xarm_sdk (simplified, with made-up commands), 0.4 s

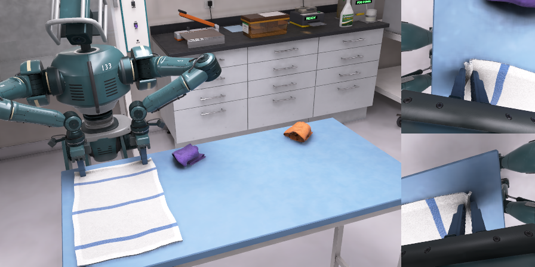R 293 -97 854, 3 0 -100, -100 2 -3, 12. L 297 136 855, 1 0 -100, 100 -2 1, 12. Base. Camera 1671 -21 1648, -86 24 -45, 30 95 -5
right.set_servo_cartesian([293.4, -97.5, 854.3, -178.3, 0.1, -91.4])
right.set_gripper_position(92)
left.set_servo_cartesian([296.7, 135.8, 854.7, 179.2, 0.3, 88.7])
left.set_gripper_position(91)
base.move(0.0, 0.0, 0.0)

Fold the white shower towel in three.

right.set_servo_cartesian([303.7, -99.4, 850.0, -179.6, -0.1, -91.4])
right.set_gripper_position(32)
left.set_servo_cartesian([306.9, 136.4, 852.3, 180.0, 0.3, 88.7])
left.set_gripper_position(33)
base.move(-0.3, 0.0, 0.0)
